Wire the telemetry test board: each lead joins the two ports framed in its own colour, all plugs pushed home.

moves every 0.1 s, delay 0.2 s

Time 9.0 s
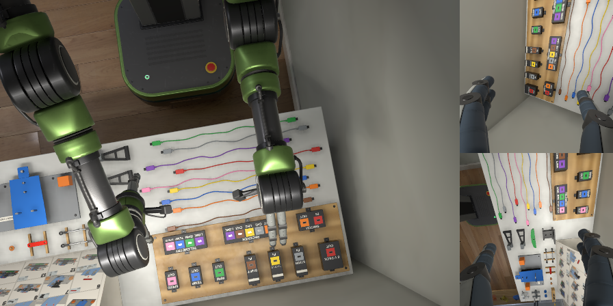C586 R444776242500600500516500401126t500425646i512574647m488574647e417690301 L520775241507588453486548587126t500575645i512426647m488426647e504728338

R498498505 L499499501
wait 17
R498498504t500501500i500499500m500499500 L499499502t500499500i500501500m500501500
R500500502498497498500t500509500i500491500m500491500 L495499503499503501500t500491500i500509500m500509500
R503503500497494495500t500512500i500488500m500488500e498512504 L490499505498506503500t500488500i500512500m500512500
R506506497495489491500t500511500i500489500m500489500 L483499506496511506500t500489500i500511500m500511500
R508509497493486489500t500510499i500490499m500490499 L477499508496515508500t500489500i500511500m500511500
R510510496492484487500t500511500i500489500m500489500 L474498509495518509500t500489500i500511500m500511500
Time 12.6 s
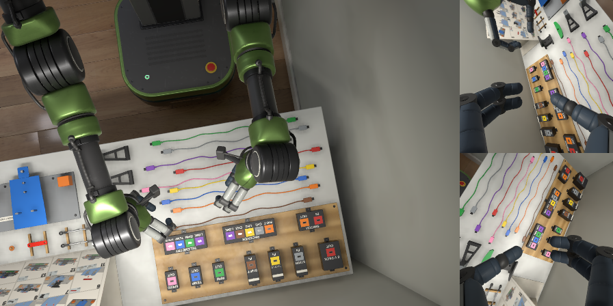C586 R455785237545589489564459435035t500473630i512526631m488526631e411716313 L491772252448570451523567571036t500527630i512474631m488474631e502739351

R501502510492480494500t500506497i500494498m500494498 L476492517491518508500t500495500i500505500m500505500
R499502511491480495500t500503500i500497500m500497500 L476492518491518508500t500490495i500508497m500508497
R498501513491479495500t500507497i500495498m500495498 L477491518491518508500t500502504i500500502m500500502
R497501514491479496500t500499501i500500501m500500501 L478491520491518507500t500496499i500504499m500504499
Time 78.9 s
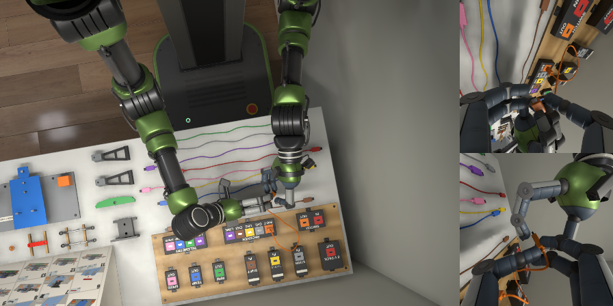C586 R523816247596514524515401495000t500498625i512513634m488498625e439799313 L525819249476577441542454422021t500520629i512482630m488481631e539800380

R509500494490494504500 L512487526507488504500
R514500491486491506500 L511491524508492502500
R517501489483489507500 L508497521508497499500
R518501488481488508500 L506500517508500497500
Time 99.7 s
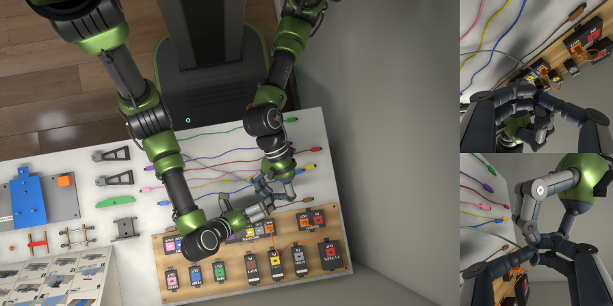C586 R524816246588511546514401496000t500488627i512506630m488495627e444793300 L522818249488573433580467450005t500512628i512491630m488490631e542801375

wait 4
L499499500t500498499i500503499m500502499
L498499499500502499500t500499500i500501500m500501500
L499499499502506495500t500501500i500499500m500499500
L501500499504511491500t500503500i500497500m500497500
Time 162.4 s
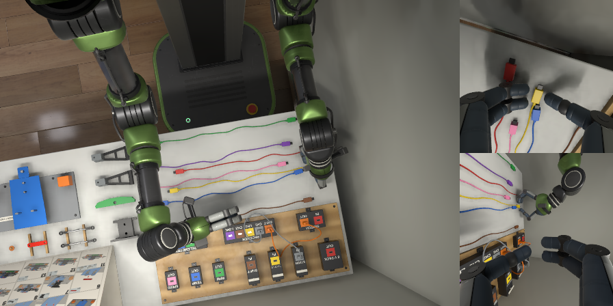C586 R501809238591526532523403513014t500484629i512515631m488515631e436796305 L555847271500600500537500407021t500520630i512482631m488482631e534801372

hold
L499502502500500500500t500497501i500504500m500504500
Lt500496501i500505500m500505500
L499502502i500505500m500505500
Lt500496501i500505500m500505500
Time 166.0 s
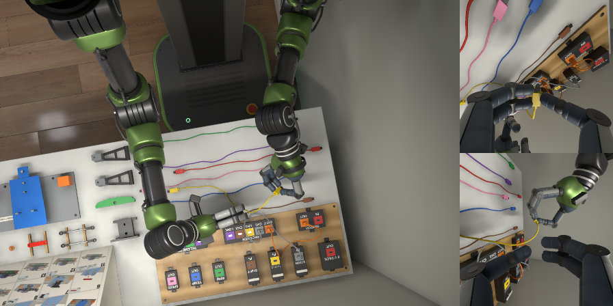C586 R506811240591525532522403513014t500484629i512515631m488515631e437796306 L527819252487579440575468442008t500513629i512488630m488488630e542801377

hold
hold
L499499501
hold
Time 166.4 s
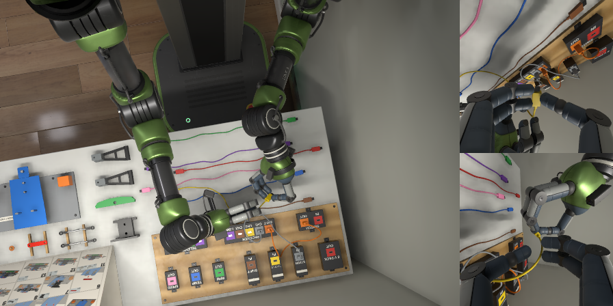C586 R513813243591526532523403513014t500484629i512515631m488515631e439797308 L522817248488572432580467450008t500513629i512488630m488488630e543801375

R503500502
R510502505501499500500
R517504507502499500500
R522505509502498500500
R521505509
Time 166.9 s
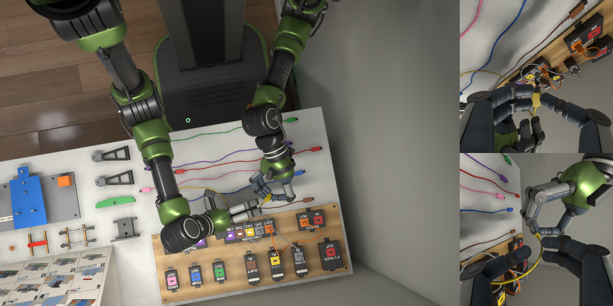C586 R514813243591525532522403513014t500484629i512515631m488515631e439797308 L521817248488572432580467450008t500513629i512488630m488488630e543801375

R518505508501499500500
R512503506
hold
hold
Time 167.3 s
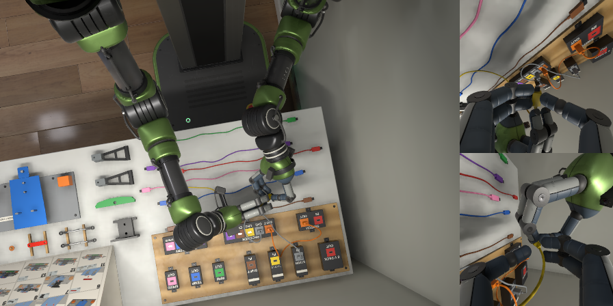C586 R521815246591525535522403511014t500484629i512515631m488515631e441796307 L522817248488572432580467450008t500513629i512488630m488488630e543801375

hold
Rt500505500i500495500m500495500
hold
Rt500505500i500495500m500495500
R500500501t500505500i500495500m500494500 Lm500502499
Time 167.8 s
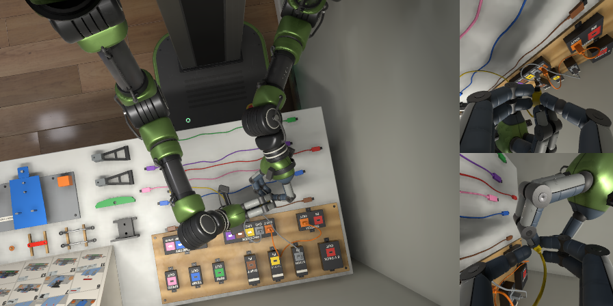C586 R523815247590525535522403511012t500485629i512515631m488514631e442796308 L522817248488572432580467450008t500514629i512488630m488488630e543801375

Rt500505500i500495500m500495500 Lt500497498i500503498
Rt500501500i500499500m500497500
Rt500509493i500492495m500494495
Rt500518484i500485489m500487490
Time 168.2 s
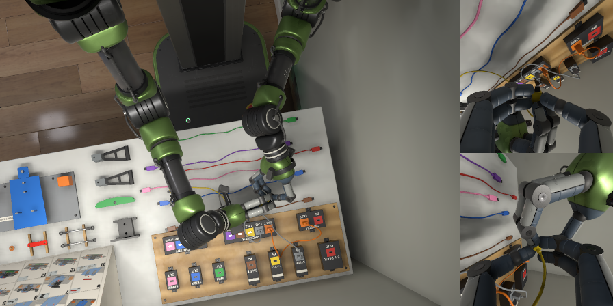C586 R523816247590525535522403511001t500491630i512510631m488507631e442796308 L522817248488572432580467450008t500514629i512488630m488488631e543801375

Rt500523477i500479485m500482486 Lt500497499
R500499501t500521480i500479485m500486490
Rt500520483i500476483
Rt500518486i500475482m500491494 Lt500496498
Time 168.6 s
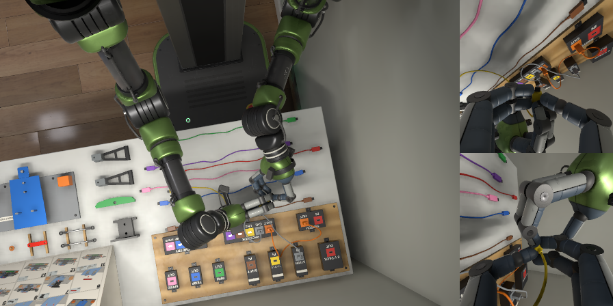C586 R523816247590525535522403511000t500494626i512511631m488500626e442796308 L522817248487572432580467450009t500514628i512489630m488488630e543801375

Lt500495497i500504498
Rt500518487i500475481
hold
Lm500503499
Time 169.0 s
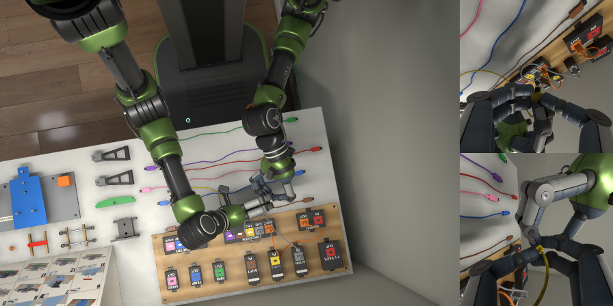C586 R523816247590525535522403511000t500495625i512511632m488498625e442796307 L522817248487572432580467450009t500514629i512488630m488488630e543801375

Ri500474480m500490494 Lt500496499i500503499m500502500
Lt500499500i500501500m500501500
L500501501500502499500t500501500i500499500m500499500
Rt500518487i500474479m500490493 L501501500500507496500t500502500i500498500m500498500
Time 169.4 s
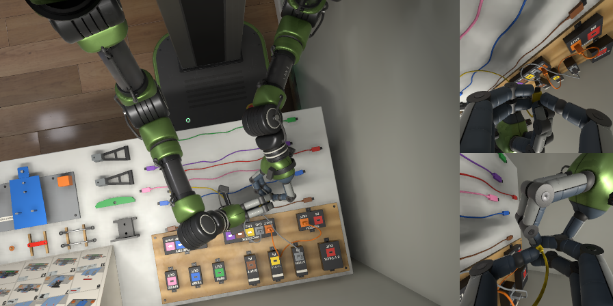C586 R523816247590525535522403511000t500495625i512511632m488498625e442796307 L522817248487572432580467450009t500514629i512489630m488488631e543801375

L502502500500513492500t500503500i500496500m500497500
Ri500473478 L503503500499517489500i500497500m500497500
L503503501499520488500
L504503501499521488500i500498500m500498500
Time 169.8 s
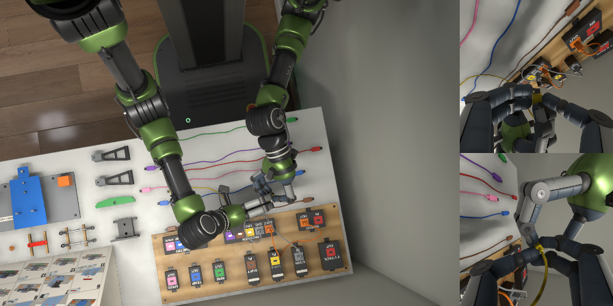C586 R523816247590525535522403511000t500496626i512512632m488497625e442796308 L522818248485573434573463443014t500517629i512486630m488486631e542801376

L504502501499520488500
Rt500518488i500473476 L503501500499517490500
L502500500499513492500i500499501m500499500
L501500500499508495500
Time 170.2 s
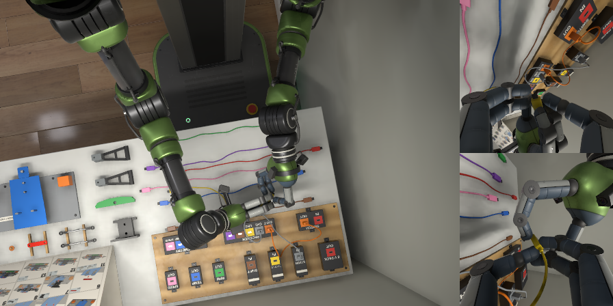C586 R523816247590525535522403511000t500496626i512512632m488497625e442796308 L523819248480575437552454428017t500518629i512484630m488484631e541800379

L501500501
Ri500472475m500489492
Lt500496501i500504500m500504500
Li500505500m500505500
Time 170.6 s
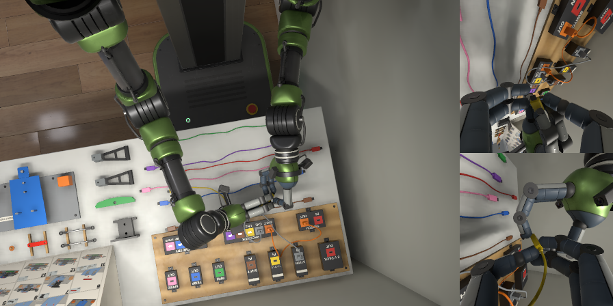C586 R523816247590525535522403511000t500496627i512512632m488498626e442796307 L524819248479576439542450424017t500518629i512483631m488483631e540800380

Lt500496501i500505500m500505500
Lt500497500i500502500m500502500
Lt500494496i500505497m500505497
Rt500518488i500471474 Lt500489492i500508495m500508495
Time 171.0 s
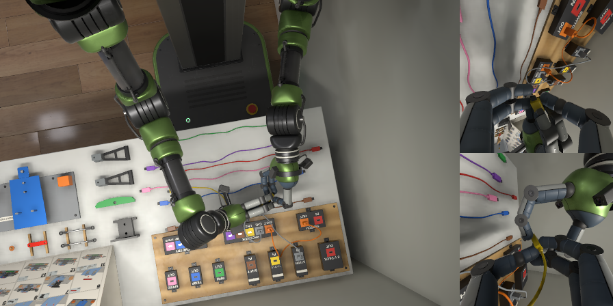C586 R523816247591525535522403511000t500495627i512511632m488497626e442796308 L524819248479576439542450424009t500514630i512488631m488487631e540800380

Lt500492494i500506496m500507496
Lt500493496i500504498m500507497
Lt500493497m500508497
Lt500492495i500503499m500509496
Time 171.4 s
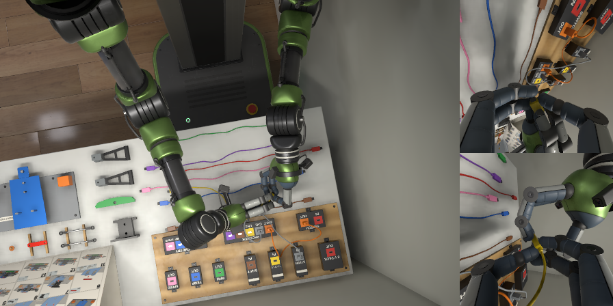C586 R523816247590525535522403511000t500495627i512511632m488497626e442796308 L524819248479576439542450424003t500510627i512493627m488488630e540800380

Ri500471472m500489491 Lt500493496i500502499m500508496
hold
Li500502500m500509496
Rt500509495i500483488m500494496 Lt500492496
Rt500501500i500499500m500499500 Li500503499m500510496
Rt500498500i500501500m500501500
Rt500497500i500503500m500502500 Lt500495497i500501499m500508496
Rt500497499i500504499m500503499 Lt500498499i500498501m500506497
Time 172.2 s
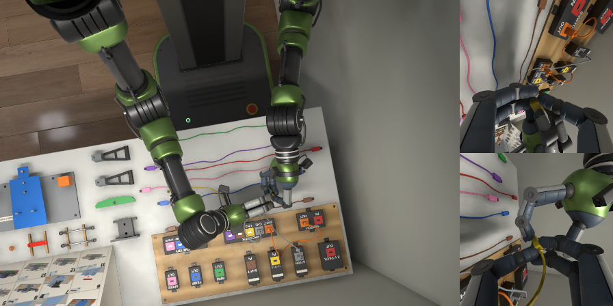C586 R523816247590525535522403511000t500495628i512511632m488498627e442796308 L524819248479576439542451424001t500510628i512495628m488488630e540800380

Rt500493500i500507499m500511500 Lt500499500i500497501m500505497
Rt500493501i500505499m500512502 Lt500500501i500497502
Rt500494502i500501499m500511503 Li500498501m500506497
Ri500497499m500507503
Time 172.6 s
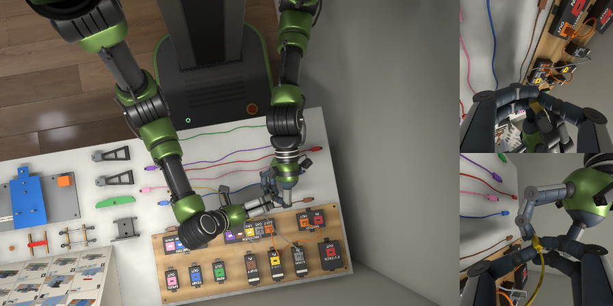C586 R523816247591525535522403511001t500491627i512515632m488502627e442796307 L524819248479576439542450424002t500510628i512494628m488487631e540800380

Lt500498499
hold
hold
hold
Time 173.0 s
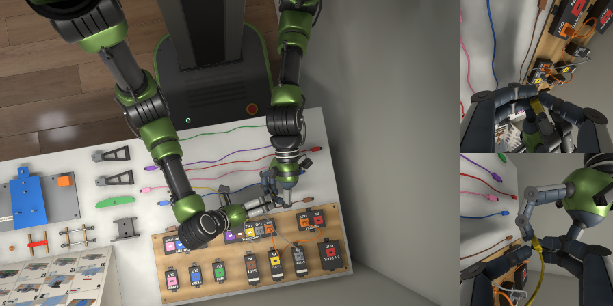C586 R523816247590525535522403511012t500485629i512516631m488513630e442796307 L524819248479576439542450424004t500511630i512493629m488488631e540800380

hold
R499500501503504498500
R498500501506508496500
R497501502510513494500
R497501502511514493500
R497501502509511494500
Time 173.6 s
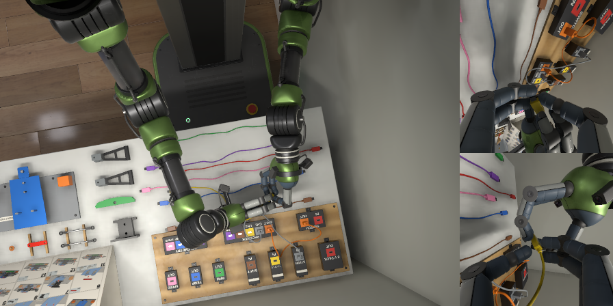C586 R523816247592522532521402507012t500485629i512515631m488514630e441797309 L524819248479576439542450424004t500511630i512492629m488488631e540800380

hold
hold
R500500500500500500500t500504501i500496500m500496501
Ri500495500
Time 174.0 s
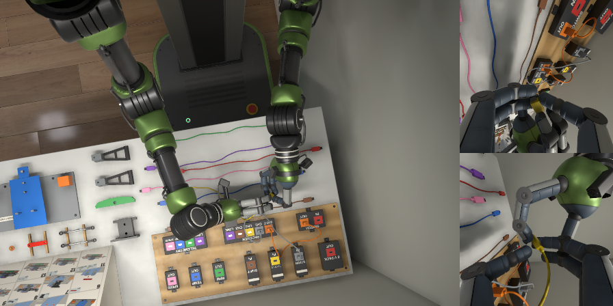C586 R522816247597514522515401495012t500485629i512515631m488514630e438799313 L524819248479576439542450424004t500511630i512492629m488488631e540800380

Rt500505500i500495500m500495500
Rt500506500i500500499m500495500 Lt500496498i500501500
Rt500506500i500501500m500495500
Rt500501500i500499500m500499500
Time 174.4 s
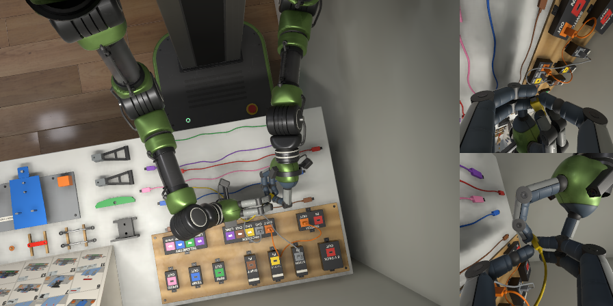C586 R522816246597513521515401494005t500489630i512512631m488510631e438799313 L524819248479576439542450424004t500511630i512492629m488488631e540800380

Rt500506494i500492496m500495496
Rt500512488i500485492m500491492 Lt500498499
Rt500517484i500483489m500487490 Li500499500
Ri500482488m500489492
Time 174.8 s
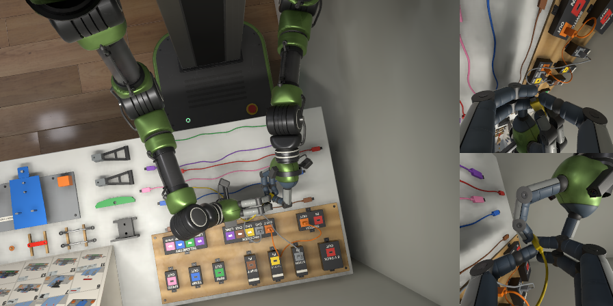C586 R522816246597513521515401494000t500493629i512512631m488506630e438799313 L524819248479576439542450424003t500511630i512493629m488488631e540800380

Rt500514489i500481487m500491495 Lm500505498
Rt500511493i500482488m500494497
Rt500508496i500484490m500497499 Lt500497498
Rt500506498i500486492m500499500 Li500501500
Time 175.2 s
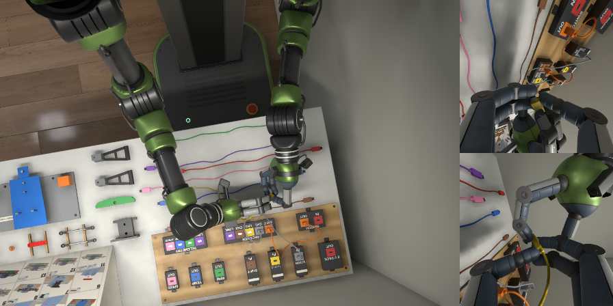C586 R523816246597513521515401494000t500496625i512512631m488500625e438799313 L524819248479576439542450424004t500512630i512493629m488488631e540800380

Lt500496498
Lm500506497
Rt500508496i500485491m500496498
Lt500497499m500505498
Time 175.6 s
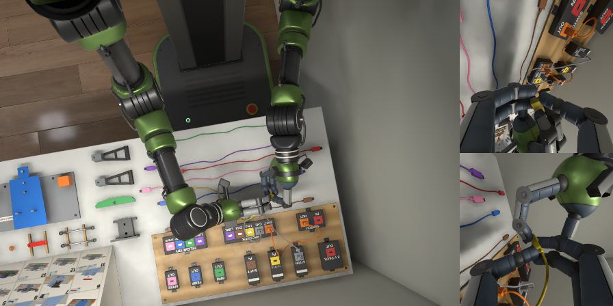C586 R522816246597513521515401494000t500495627i512512631m488501627e438799313 L524819248479576439542450424004t500511630i512493629m488488631e540800380

Lt500499499m500502499
Lt500501500m500499500
Lt500502500i500498500m500498500
Rt500508497i500484490 Lt500503500i500496500m500497500
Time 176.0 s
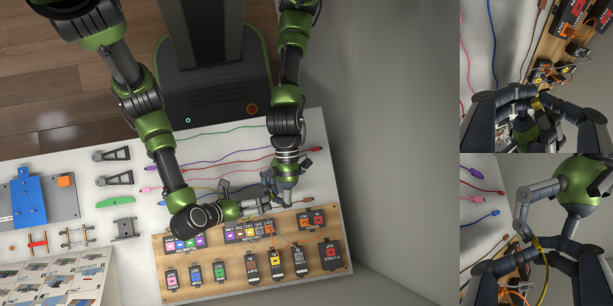C586 R522816246597513521515401494000t500495627i512512632m488501627e438799313 L524819248479576439542450424004t500512630i512493629m488488631e540800380

Lt500504500i500495500m500496500
Lt500507500i500491501m500493500
Ri500483488 Li500492501m500496500
Lt500503499
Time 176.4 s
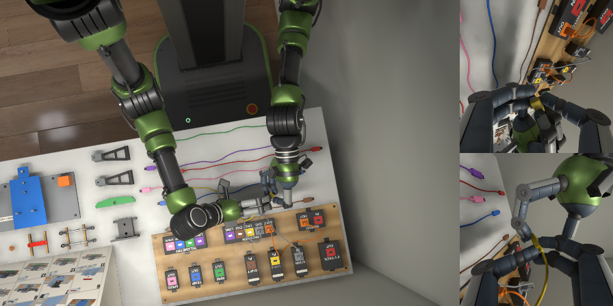C586 R522816246597513521515401494000t500495628i512512632m488501628e438799313 L524819248479576439542450424011t500515630i512489629m488484631e540800380

hold
hold
L501498504501499501500i500499500
L503496507502497502500
R499499500498499500500 L507492514504493504500
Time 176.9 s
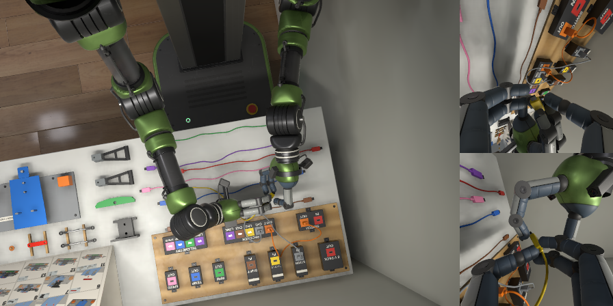C586 R522816246597513521515401494000t500495628i512512632m488501628e438799313 L524819248479576439542450424021t500519629i512482630m488481631e540800380

R498499498497498501500 L511487522506488506500t500499500i500501500m500502499
R497500494492495503500t500507497i500482487m500495498 L510485523509487509500t500497499i500502500m500503499
R495500490488492506500 L505486518511488512500t500499500i500501500m500501499
R494501486484489507500 L498490510514491514500t500496498i500503499m500503499
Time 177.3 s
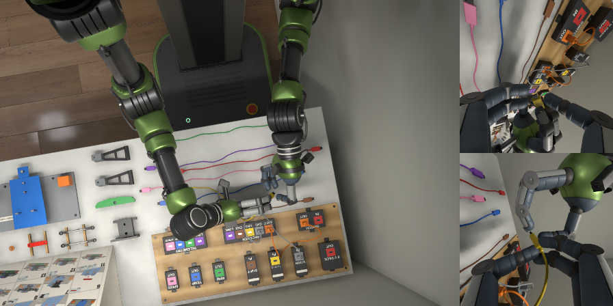C586 R522816246597514522515401496000t500495628i512512632m488501628e438798313 L526817252480578440549455425021t500519629i512482630m488481631e540799382

R493501484482488508500 L492494503515493516500t500490494i500508496m500508496
R493501484481488508500 L489496499516494517500t500499500i500501500m500501500
R492501485481488508500 L487496499516495517500t500495498i500504499m500504499
R492500485481488508500 L487496499517496517500t500505504i500497502m500498502
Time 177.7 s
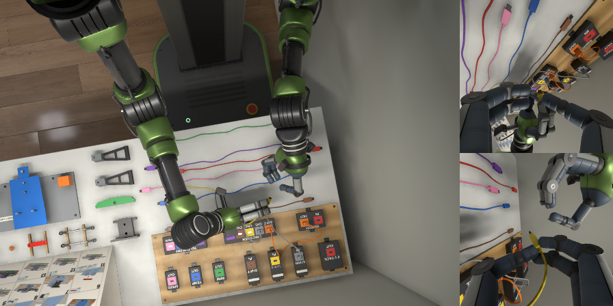C586 R521817242592524530521403514000t500494629i512511632m488501628e441796307 L526814257474582449564475427013t500515627i512485629m488485629e539800379

R492501485481487508500 L487496499517496517500t500503503i500498502
R493500484481487509500 L488497499516496517500
R493501485481487509500t500512490i500486492m500495496 L488497498516495517500
R493501485481488508500 L488497499516495518500
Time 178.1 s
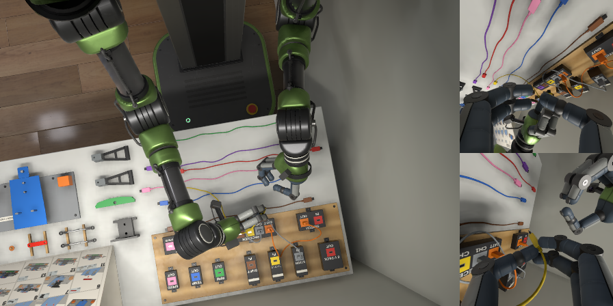C586 R518817237585540535526411538000t500494629i512511632m488501629e443794303 L522813256460584463570502429011t500514628i512486630m488486630e537802368

R493501486481488508500 L488497499517495518500
R493500485481488508500 L488497499517496517500
R493500485481488508500 L488497498516496517500
R493501485482488508500 L487497498516495517500
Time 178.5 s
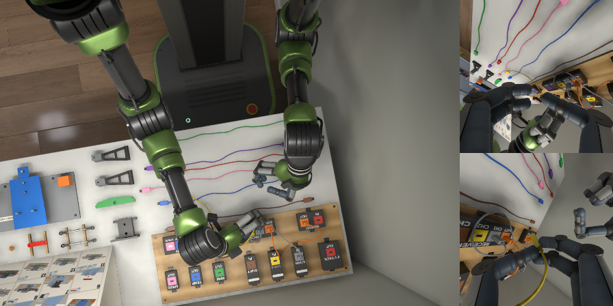C586 R515819231575555537526425560000t500495628i512511632m488500628e445792299 L517812256444579475571530436013t500516630i512485631m488486630e537803357

R493501486482488508500 L488498499516495517500
R494503487483488508500 L488498499516495517500
R495507489484490507500 L488498499516495517500
R496514492488492505500 L488498499516495517500
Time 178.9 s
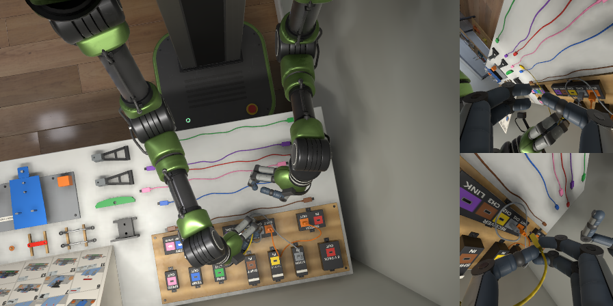C586 R513819226564569533522442578000t500495628i512511632m488500628e446791298 L513811255430570486565555448013t500516630i512485631m488486630e537802349

R497523496 L487498500516496517500
R498528499 L487498499516496518500
R499530500 L487498499516495518500
R499524501 L487498499516495517500
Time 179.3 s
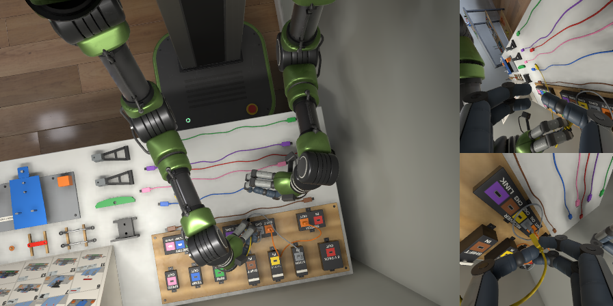C586 R511824222556578528517456588000t500495628i512511632m488500628e447791298 L508810255418556494554576464013t500516630i512485631m488486630e538801343

R499516501 L487498500516495517500
L488498500515496516500
L489499500513496515500
R500500501 L492499500510497511500
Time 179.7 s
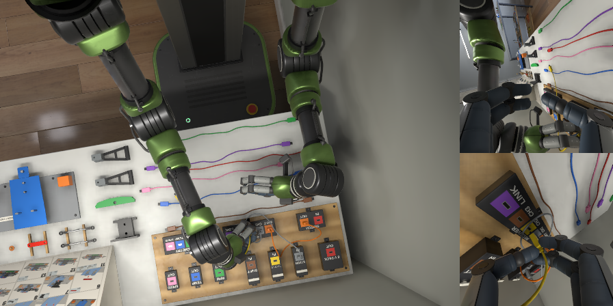C586 R511833222556578528517456588000t500495628i512511632m488500628e446792300 L504809254408539498539591482013t500516630i512485631m488486630e539801340

hold
hold
hold
hold
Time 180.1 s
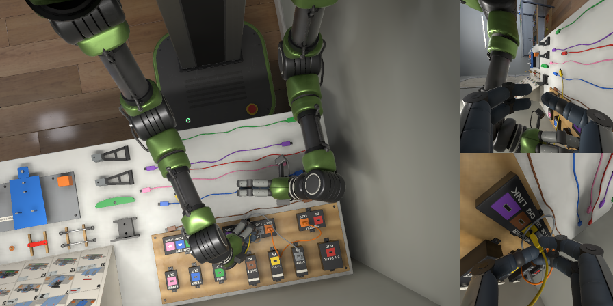C586 R511833222556578528517456588000t500495628i512511632m488500628e446792300 L501809254403525498525597496013t500516630i512485631m488486630e539800339

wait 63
R498501501498499500500
R497502501497497500500
R498503501497497500500
R500502501498498500500
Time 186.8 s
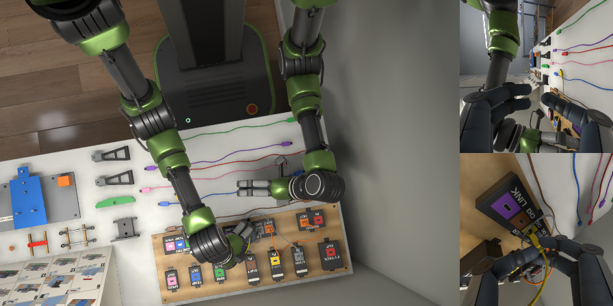C586 R511833222556578528517457589000t500495628i512512632m488500628e446792300 L501809254403525498525597496013t500516630i512485631m488486630e539800339

R502504501
R503504501
R502503501
Rt500512492i500484491m500494497
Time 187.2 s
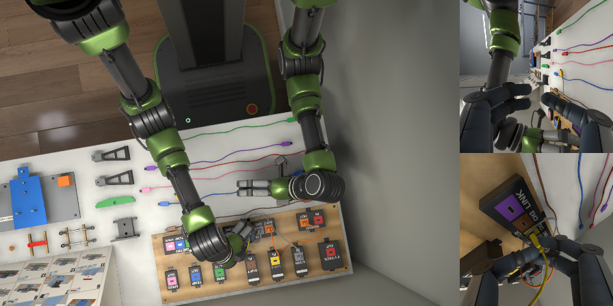C586 R511835222555579527514459590000t500495628i512512632m488500628e446793301 L501809254403525498525597496013t500516630i512485631m488486630e539800339

Rt500514489i500481489m500493495
Rt500516487i500479488m500491494
Rt500518485i500477486m500489493
Rt500520482i500476484m500488491
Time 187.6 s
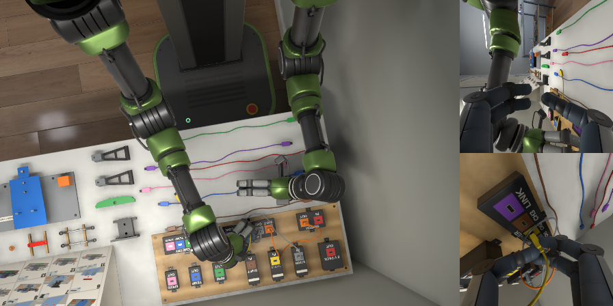C586 R511835222555579527514459590000t500496627i512512632m488500627e446793300 L501809254403525498525597496013t500516630i512485631m488486630e539800338

R500501501t500522480i500474482m500487490
R500499502
R500497502
R500496503
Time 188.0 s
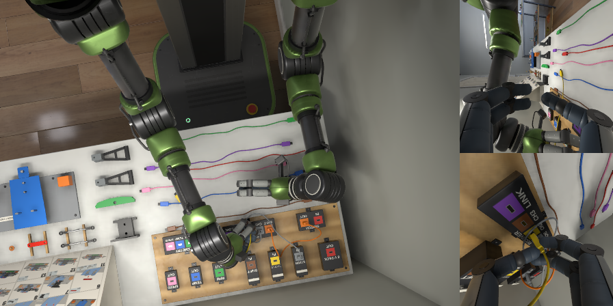C586 R511835222555579527514459590000t500496627i512512632m488498626e446793300 L501809254403525498525597496013t500516630i512485631m488486630e539800338

Rt500519483i500476484m500491493
Rt500516487i500478487m500493495
R500500502t500513491i500480488m500496497
R500502501t500510494i500483490m500498499
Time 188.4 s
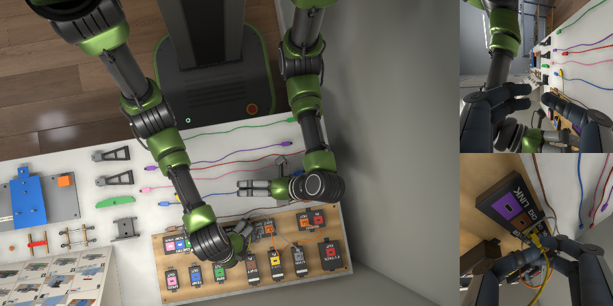C586 R511835222555579527514459590000t500497626i512513633m488497626e446793301 L501809254403525498525597496013t500516630i512485631m488486630e539800338

R500504501t500509494
hold
R499503501t500512491i500482489m500494496
R499503501t500514489i500479487m500492495
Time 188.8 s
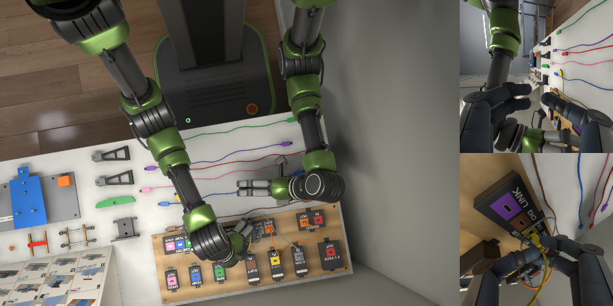C586 R512835223555579527514459590000t500497627i512513633m488500627e446793301 L501809254403525498525597496013t500516630i512485631m488486630e539800339

Rt500516486i500477485m500490493
Rt500518484i500475483m500489492
Rt500520482i500473481m500488491
Rt500520481m500487490
